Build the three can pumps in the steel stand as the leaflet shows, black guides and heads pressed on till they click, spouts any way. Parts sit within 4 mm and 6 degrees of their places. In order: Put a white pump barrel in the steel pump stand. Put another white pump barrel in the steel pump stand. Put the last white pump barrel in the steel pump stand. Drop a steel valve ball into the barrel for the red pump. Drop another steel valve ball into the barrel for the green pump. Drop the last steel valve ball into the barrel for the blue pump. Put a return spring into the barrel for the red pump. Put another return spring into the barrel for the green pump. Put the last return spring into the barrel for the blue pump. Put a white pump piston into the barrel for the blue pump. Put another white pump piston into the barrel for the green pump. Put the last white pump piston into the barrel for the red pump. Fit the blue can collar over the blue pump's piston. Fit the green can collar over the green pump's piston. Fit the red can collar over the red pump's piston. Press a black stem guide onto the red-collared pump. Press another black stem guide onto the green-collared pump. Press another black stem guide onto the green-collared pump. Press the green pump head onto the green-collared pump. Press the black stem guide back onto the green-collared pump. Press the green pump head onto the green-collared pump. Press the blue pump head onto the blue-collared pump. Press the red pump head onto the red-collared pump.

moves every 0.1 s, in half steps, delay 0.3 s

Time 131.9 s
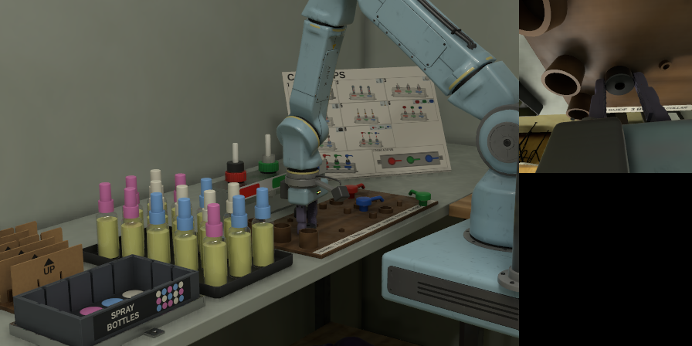C513 R521624661500600500549500587036e544497642

R496478513
R492456530500500500490
R486440547
R479434561
R475430573
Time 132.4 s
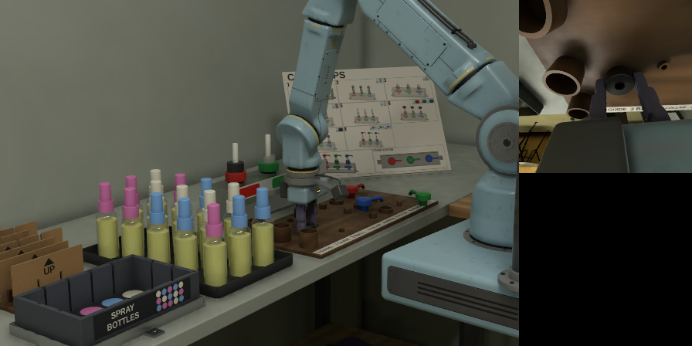C513 R521621663500600500548500588036e547494642

R476432577
R473432578
R472434580
R473438582
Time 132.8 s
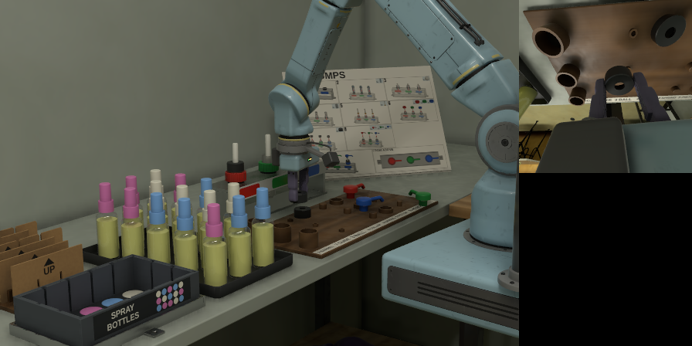C513 R516607677500600500548500587036e553490643

R473440582
R472442584
R471448586
R473462582
